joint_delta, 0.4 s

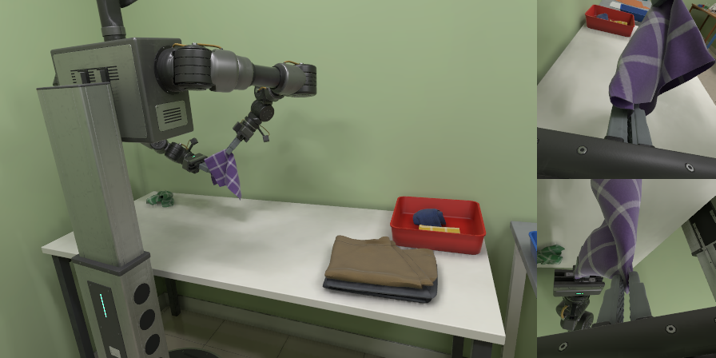R joints 79 29 -93 94 -60 30 30, 440 -72 313, -44 56 -70, -78 -62 -1, 8. L joints 60 36 -108 94 -1 20 51, 456 33 216, 1 -94 -35, -100 -1 1, 2. Torso joints 930. Base. Camera -743 -928 636, 83 48 -30, 48 -87 -8

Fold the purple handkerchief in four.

R407558542512585484533497 L642524459637359352579498 B500500500
